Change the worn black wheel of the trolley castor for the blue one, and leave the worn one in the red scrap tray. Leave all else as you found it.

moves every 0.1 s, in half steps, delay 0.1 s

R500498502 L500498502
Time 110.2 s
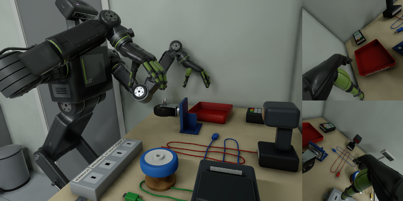C517 R489531399500600500592500460096t515488623i521606624m504606625r487607622l472604602e415511360 L552555490500600500409500541096t515512623i521394624m504394625r487393622l472396602e481560489

Rm500498500
R498498504i498500500m500481499r500489501l500498501
Ri496500500m500456485r500458494l502476507 L498498504
Ri495500500m502445462r502437467l506446496
Rm502459456r503449447l507439468
Ri498500500m502482469r502476456l505461455
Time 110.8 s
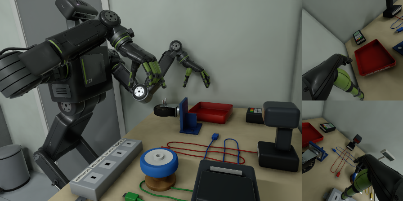C517 R489532399500600500592500460076t515488623i517605624m505553600r488550603l476563606e415511360 L552555490500600500409500541096t515512623i521394624m504394625r487393622l472396602e482560489

Rr501496479l501489465
Rm500499494l500501484
Rm500500495r500500498l500501494
R500492502r500501496l501500497 L500492502
R500478502e502482500 L500478502e502480500
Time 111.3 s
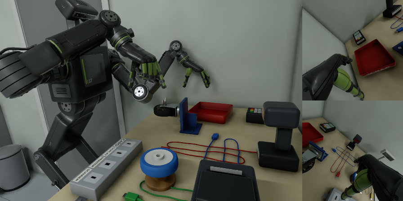C517 R489531399500600500592500460072t515488623i516605624m506544575r490539569l478539561e415511360 L552555490500600500409500541096t515512623i521394624m504394625r487393622l472396602e481560489

R500460504r500500498e502464500 L500462504e500464500
R498448504r500500499e502452500 L500450504e502452500
R498448504e502454500 L498448504e504454500
R498452502e502458500 L498452502e502456500
R500460502e500460500 L498462502e498460500
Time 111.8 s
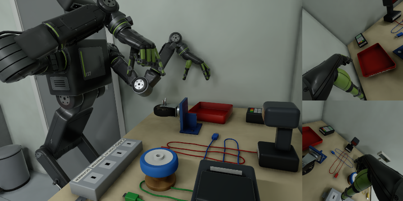C517 R489520399500600500592500460072t515488623i516605624m506544574r490540566l479539560e415502360 L552544490501600500409500541096t515512623i521394624m504394625r487393622l472396602e482551489

R500476502e498472500 L500478502e494472501
hold
R498498504
R498500504 L498500504
hold
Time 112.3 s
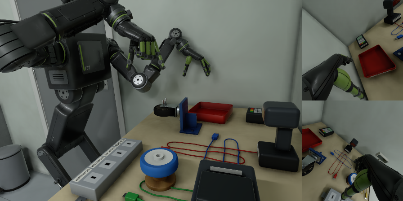C517 R489517399500600500592500460072t515488623i516605624m506544574r490540566l479539560e415496360 L552540490500600500409500541096t515512623i521394624m504394625r487393622l472396602e481545490

hold
Le505504509
Le511514527
Le516520540
Le516520542
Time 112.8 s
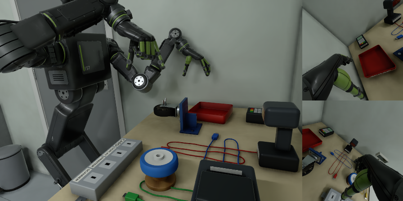C517 R489516399500600500592500460072t515488623i516605624m506544574r490540566l479539560e415496360 L552540490501600500409500541096t515512623i521394624m504394625r487393622l472396602e482547492

hold
hold
hold
hold
hold
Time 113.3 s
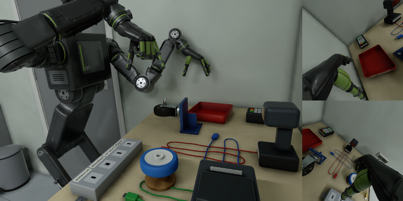C517 R489516399500600500592500460072t515488623i516605624m506544574r490540566l479539560e415496360 L552540490500600500409500541096t515512623i521394624m504394625r487393622l472396602e484550497

hold
B500496504
B500488510
B500478519
B500469527
B501461534
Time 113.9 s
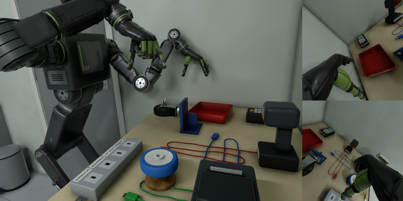C517 R491516399500600500593500463072t515488623i516605624m506544574r490540566l479539560e417496356 L551541491500600500408500538096t515512623i521394624m504394625r487393622l472396602e482549495

B501454539
B501448544
B501445548
B502442551
B502441552
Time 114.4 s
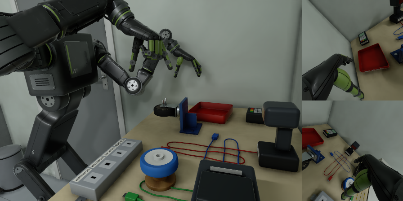C517 R494516388500600500597500477072t515488623i516605624m506544574r490540566l479539560e428496336 L539540488500600500403500524096t515512623i521394624m504394625r487393622l472396602e472549483

B502441552
B502443550
B502446547
L498498504 B502450543
B501457537
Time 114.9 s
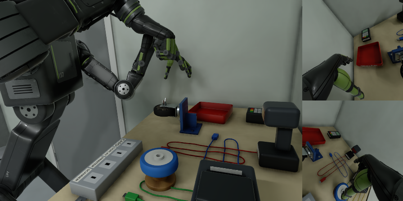C517 R501517377500600500600500496072t515488623i516605624m506544574r490540566l479539560e446496314 L527540484500600500400500505096t515512623i521394624m504394625r487393622l472396602e461549467

B500464532
B500472525
B500481517
B500491508
hold
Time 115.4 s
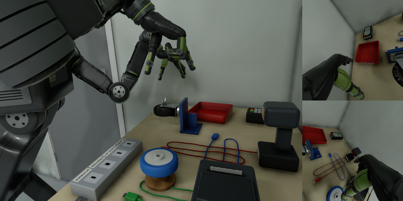C517 R506517372500600500600500507072t515488623i516605624m506544574r490540566l479539560e459496304 L520540481500600501400500494096t515512623i521394624m504394625r487393622l472396602e457549457

hold
hold
hold
hold
hold
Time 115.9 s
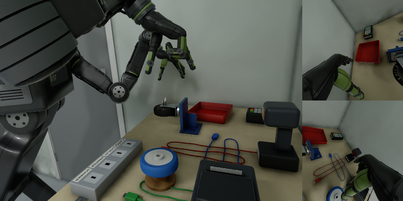C517 R507516372500600500600500507072t515488623i516605624m506544574r490540566l479539560e459496303 L520540482500600500400500494096t515512623i521394624m504394625r487393622l472396602e457549456

hold
hold
hold
Lt500501499i500498499
Lt500508497i500491496m500495498r500498499
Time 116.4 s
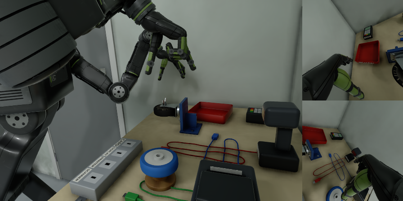C517 R507516372500600500600500507072t515488623i516605624m506544574r490540566l479539560e459496303 L520540481500600500400500494096t515512623i521394624m504394625r487393622l472396602e457549456

Lt499515492i500484491m500490494r500492495l499495497
Lt501520487i500478485m500481487r500485490l499489492
Lt502517486m500481486r500483488l498482484
Lt499510491i500490490m500487490l499487487
Lt499504495i500495494m500494494r500492494
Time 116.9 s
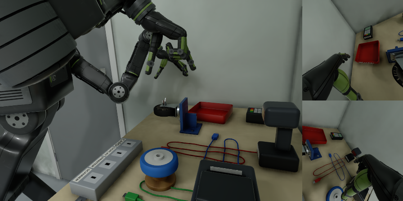C517 R507516372500600500600500507072t515488623i516605624m506544574r490540566l479539560e459496303 L520540481500600500400500494096t516532611i521375613m504376614r487379613l471385594e457549456

Lr500494495l499495494
Lm500499499l500498497
L498496500l500498498
L504486498500502496500l500499499
L513470493503504490500l500499500e509492511
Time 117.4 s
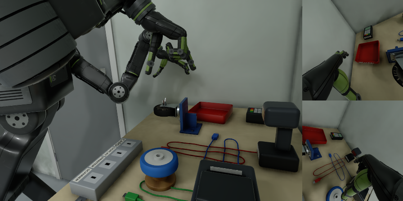C517 R507516372500600500600500507072t515488623i516605624m506544574r490540566l479539560e459496303 L520540481500600500400500494096t515536606i521370607m504370608r487369605l470376584e457549456

L523452486506506484500e512488519
L530434479506508480500e518480526
L535418469508512477500e523472530
L534408459508516475500e525470535
L533398447511520471500e528462541
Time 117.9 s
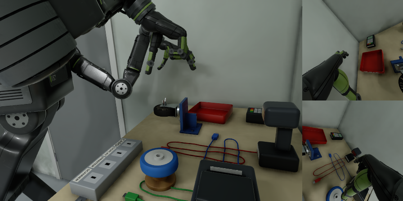C517 R507516372500600500600500507072t515488623i516605624m506544574r490540566l479539560e459496303 L528526476515599505401515501096t515536606i521370607m504370608r487369605l469375584e461545461

L528396438511520471500e528456547
L523400428511522473500e527450553
L516410423510524477500e525444555
L508426422510526483500e520440558
L501442424509524489500e516434562
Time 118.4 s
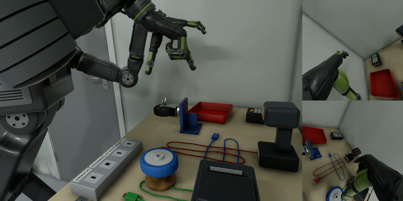C517 R507516372500600500600500507072t515488623i516605624m506544574r490540566l479539560e459496303 L536500458539591510410536523096t515536606i521370607m504370608r487369604l469375584e468532474

L496464433509520495500e512430561
L493484445508518501500e506432563
L492502461505512509500e500430560
L492516479503506514500e494428560
L494526497500500518500e486430565
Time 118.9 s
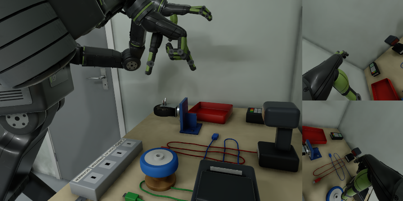C517 R507516372500600500600500507072t515488623i516605624m506544574r490540566l479539560e459496303 L536492441543590512416535541096t515536606i521370607m504370608r487369604l469375584e471514490

L494536516498494522500e482436559
Re502502502 L495536532494490523500e479442554
L494536542492486525500e473450552
L493532550490480523500e473454546
L493532554488478523500e472460541
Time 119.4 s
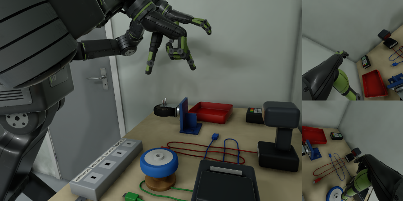C517 R507516372500600500600500507072t515488623i516605624m506544574r490540566l479539560e459496303 L535502446523597512408518535096t515536606i521370607m504370608r487369604l469375584e466497506

L493524552488478519500e475462534
L493522550488480517500e477472528
L492512541489482513500e477476526
L493512535491484511500e482478518
L495508526493488509500e487486513
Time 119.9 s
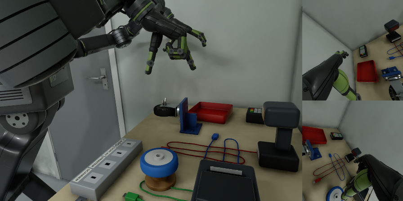C517 R507516372500600500600500507072t515488623i516605624m506544574r490540566l479539560e459496303 L533509458504600504401504515096t515536606i521370607m504370608r487369604l469375584e458488516

L496502516495492506500e493492505
L497500506
hold
hold
hold
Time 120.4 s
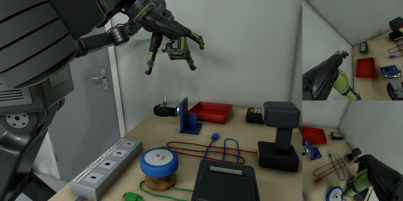C517 R507516372500600500600500507072t515488623i516605624m506544574r490540566l479539560e459496303 L532511462500600500400500509096t515536606i521370607m504370608r487369604l469375584e456486517

hold
hold
L494496499
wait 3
R497504514500498500500t500508502i500493502 L498496502t500495505i500508507m500508507r500508507l502506507
R497512532500496500500t500512501i500489501 L498496504498500498500t500488510i500512510m500512510r500512510l502509510
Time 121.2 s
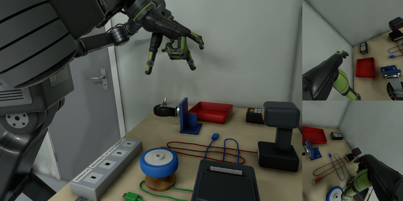C517 R507516372500600500600500507071t515488623i516605624m506544574r490540566l479539560e459496303 L532511462500600500400500509096t515536606i521370607m504370608r487369605l469376584e456485518

R498524560500492500500t500511501i500488501 Li500512509m500512509r500512510
R500532584500488500500t500511500i500488500 Lt500491506i500511507m500510507r500508506l501509508
R499538596500486500500t500511500i500488500 Lt500494503i500505503m500505503r500506504l501504504
R498540600500486498500t500512500i500488500 Lt500496503i500503503m500504503l500504503
R496542602500486498500t500511500i500488500 Lt500497502i500500501m500499500
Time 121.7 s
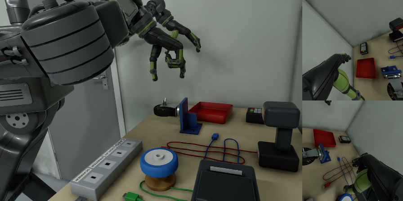C517 R507525392499600500599501517042t515507625i516585625m506544574r490540566l479539560e468498314 L532510463501600500400501509096t515522617i521386619m504385620r487384617l472388596e456486518

R496542600500486498500t500510500i500488500 Li500504502m500504502l500501501
R496542600500486500500t500510500i500488500 Lt500505497i500502501m500501501
R496540600500486500500t500509500i500490500 Lt500499500i500502501m500501500
R498540600502486498500t500509500i500495500 Lt500486504i500507502m500503500
R498542598502486498500t500502499i500495499l500500499 Lt500497502i500499500m500499500
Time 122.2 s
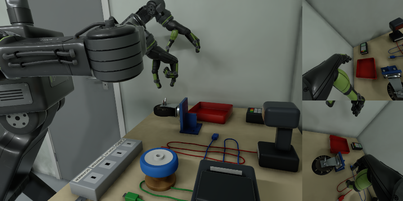C517 R507536419500600499595501530019t515522625i516568626m506544574r490540566l479539560e478503335 L532510463501600500400501509096t515521618i521388621m504387622r487386618l472389597e456486518

R497540594502486500500t501515496i502483495m500500498r500501498l500500498 Lt500496501i500502501m500502501
R496536586500488500500t500504499i500496499m501500500r500501500l500500499 Lt500506498i500496499m500498500
R498526564500490498500t501517496i502486496m500500498r500500498l500500499 Li500498499
R498516540t499496502i498509503m500500501r500500501l500500501
R498506516502498498500t500505499i500496499m500500499r500500499l500501500
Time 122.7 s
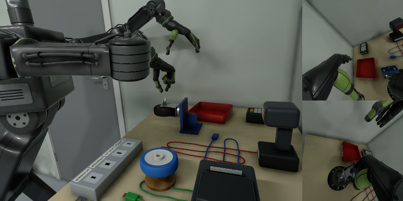C517 R507546442500600499592501540000t516536622i517554622m506544573r490540565l479539559e482507355 L532510463501600499400501509096t515518619i521388621m504387622r487386618l472389598e456486518

Rt499492503i498511503m500500502r500500501l500500501
Rt500495501m500500501r500500501
hold
hold
Ri500501500
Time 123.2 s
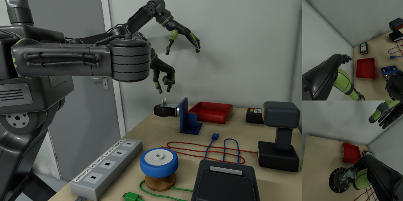C517 R507547443500600500592500540010t515529624i515565626m506544574r490540566l478539560e482508356 L532510463501600499400501509096t515519619i521387620m504387622r487386618l472389598e456486518

hold
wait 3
R496496496 L496496496
R496494496 L497496494
hold
hold
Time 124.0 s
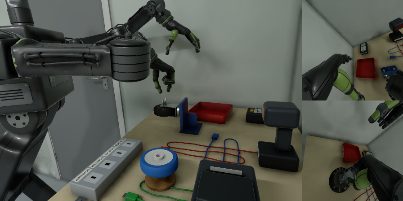C517 R507546443500600500592500540011t515529624i515565626m506544574r490540566l478539560e482507356 L532510462500600499400501509096t515519619i521387620m504387622r487386618l472389598e456486518

L498498498
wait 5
R496508498
R496518498500498500500
R494530495
R496536496500498500500
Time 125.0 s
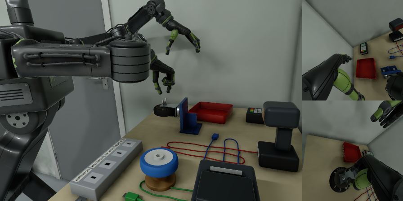C517 R506548442500600500591500541011t515529624i515565626m506544574r490540566l478539560e482508356 L532510462501600499400501509096t515519619i521387620m504387622r487386618l472389598e456486518

R496536498
R498530498e496526500
R498520498
R496512498500496500500
R498504498500478500500
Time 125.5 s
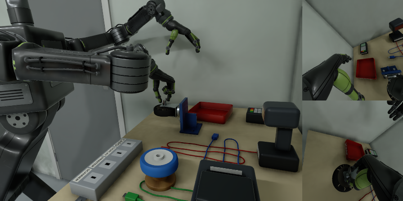C517 R506557442500600500591500542011t515529624i515565626m506544574r490540566l478539560e481514355 L532510462500600499400501509096t515519619i521387620m504387622r487386618l472389598e456486518

R498502498500460500500
R498498496500452500500
R498498496500448500500
R498498498502448500500
R498498498502448500500t498500500
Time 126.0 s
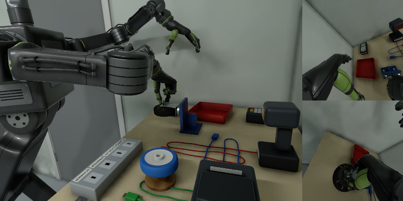C517 R506558442500600499571501570011t517528624i515566626m506544574r490540566l478539560e480513349 L532510462501600499400501509096t515519619i521387620m504387622r487386618l472389598e456486518

R498498500500448500500t495500500i500498499
R496498500500450500500t493500500
R496498500500468500500t491500500
Rt491500500i501497499
Rt491500500
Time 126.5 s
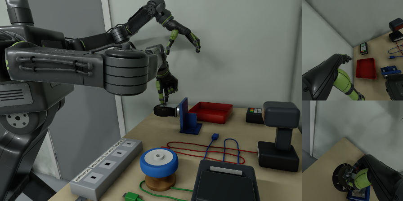C517 R506558442500600500538500593012t519528624i515567625m506544574r490540566l478539560e480513346 L532510462500600499400501509096t515519619i521387620m504387622r487386618l472389598e456486518

Rt493493500i501505500
R498498496500502500500t495483499i500515500
R498498496500506500500t498482499i500516500
R494496495500512500500t501489499i499509500
R492496497502518500500t505499500i500502500
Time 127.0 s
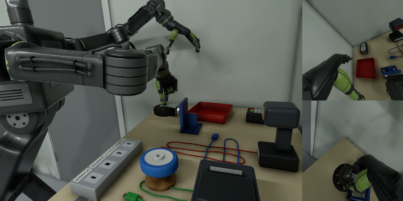C517 R506558442500600500539501592031t510514624i515578625m506544574r490540566l478539560e480513346 L532510462501600499400501509096t515519619i521387620m504387622r487386618l472389598e456486518

R490494495502522498500
R490496495500522498500t503503500i500499500
R490496495500524500500
R490496495500524500500t501501500
R490496495500522500500
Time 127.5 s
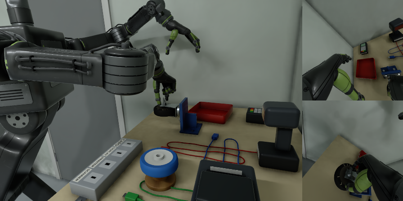C517 R504557441500600500556500583033t514514624i515580625m506544574r490540566l478539560e480512346 L532510462501600499400501509096t515519619i521387620m504387622r487386618l472389598e456486518

R492496497500520500500
R494496497500514500500
R496496498500508500500
R496496498500504500500
R496498498
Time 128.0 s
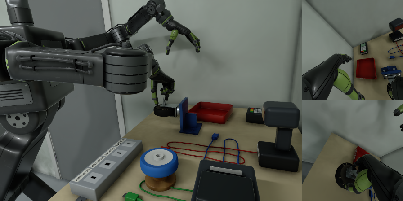C517 R503557441500600500568500573032t515514624i515580625m506544574r490540566l478539560e480512347 L532510462501600499400501509096t515519619i521387620m504387622r487386618l472389598e456486518

hold
hold
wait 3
R488498499
R476498498
R463496488
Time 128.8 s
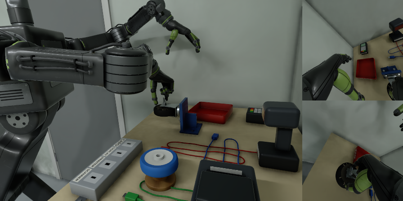C517 R502557441500600500569500573032t515514624i515580625m506544574r490540566l478539560e480512347 L532510462501600499400501509096t515519619i521387620m504387622r487386618l472389598e456486518

R456496476
R470498459500498500500i501496500
R497498445i501494500
R527498452500498500500i500493500
R549498471
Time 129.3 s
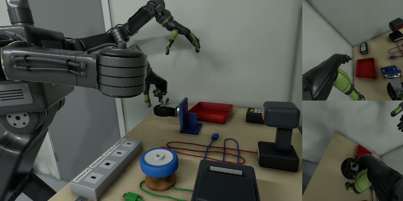C517 R495557434500600500568500573033t515514624i516582625m506544574r490540566l478539560e479512339 L531510463501600499400501509096t515519619i521387620m504387622r487386618l472389598e456486518

R554498501498498500500i499497500
R545498531i499500500e509506535
R517498550i499503501e511506551
R487498553500498500500i499505501
R460496536i500505500
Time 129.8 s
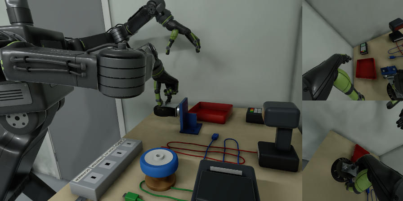C517 R506557436500600500567501574029t515514624i515574625m506544574r490540566l478539560e479512342 L532510462500600500400500509096t515519619i521387620m504387622r487386618l472389598e456486518

R446496513i500504500
R447496483i501502500
R462498458502498500500
R492498443500498500500
R519498446500498500500i501495500
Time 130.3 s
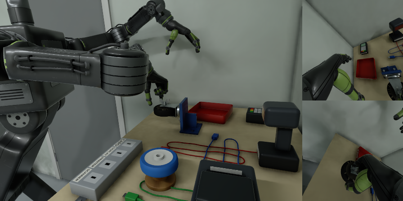C517 R496557437500600500566500575034t515514624i515584626m506544574r490540566l478539560e479512342 L532510463501600499400501509096t515519619i521387620m504387622r487386618l472389598e456485518

R544498466500498500500i500494499
R555498493i499495499
R548498523500498500500
R530498545
R495498552i499504500
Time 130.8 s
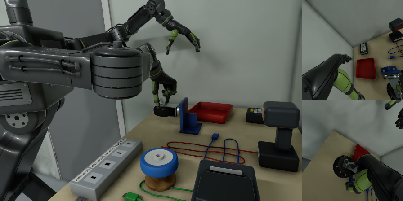C517 R505556432500600500564500577030t515514624i516575625m506544574r490540566l478539560e478512338 L532510462501600500400501509096t515519619i521387620m504387622r487386618l472389598e456486518

R468498543i499505501
R448496519500498500500i500505501
R442496492i500503500
R457498464500498500500i501500500
R483498444500498500500
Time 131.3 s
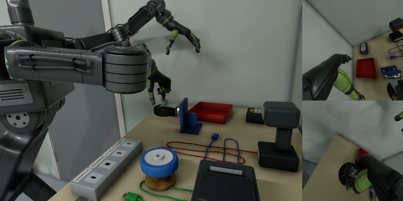C517 R498556440500600500563500577034t515514624i514583625m506544574r490540566l478539560e480512344 L532510462500600499400501509096t515519619i521387620m504387622r487386618l472389598e456485518

R513498445500498500500i501495500
R538498460500498500500i500494500
R554498487i500495500
R553498515498500500500i499498500
R532498539500498500500
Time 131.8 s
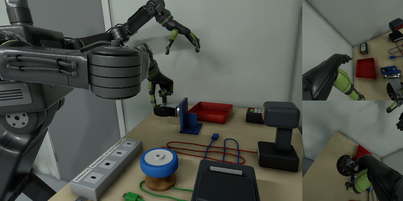C517 R502556430500600500562500579031t515514624i516577625m506544574r490540566l478539560e478511335 L531510462501600500400501509096t515519619i521387620m504387622r487386618l472389598e456486518

R505498553i499503500
R473498546i499504500
R451496527500498498500i500504500
R444496497i500503500
R451496471500498500500i501501500
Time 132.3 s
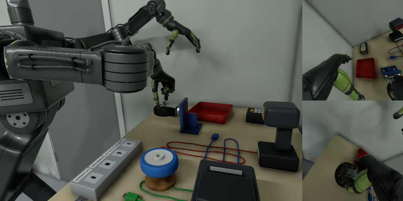C517 R502556440500600500561500579032t515514624i514580625m506544574r490540566l478539560e480511345 L532511462500600499400500509096t515519619i521387620m504387622r487386618l472389598e456486518

R477498450500498500500
R506498442i501496500
R533498455500498502500i501494500
R552498477i500494500
R553498509500498500500i499496500
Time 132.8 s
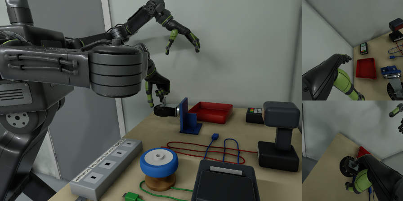C517 R498556431500600500559500581033t515514624i516581625m506544574r490540566l478539560e478511335 L531510462501600499400501509096t515519619i521387620m504387622r487386618l472389598e456485518

R541498534i499500500
R511498549i499502500
R483498551i499504500
R457498532500498498500i499505500
R443496506i500505500e500508504
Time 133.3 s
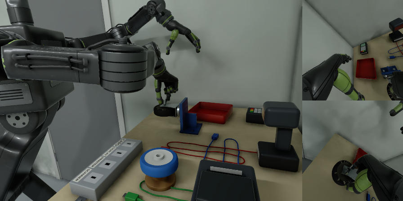C517 R505556439500600500558500581030t515514624i515576625m506544574r490540566l478539560e480510343 L532510462500600499400500509096t515519619i521387620m504387622r487386618l472389598e456486518

R448496477500498500500e494508477
R468496453500498500500e488508455
R499498444500498500500i501496500e487500450
R525500448i501494500
R547498472500498502500i500493500
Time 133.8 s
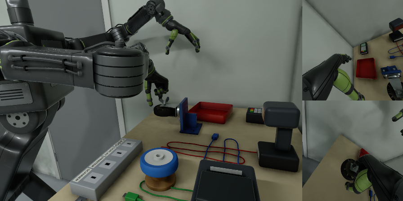C517 R497556433501600500556500583035t515514624i515585625m506544574r490540566l478539560e478511337 L531510462501600499400501509096t515519619i521387620m504387622r487386618l472389598e456485518

R556498499
R543498530500498500500i499499500
R519498548i499502500
R489498551
R462498538500498498500i500505500
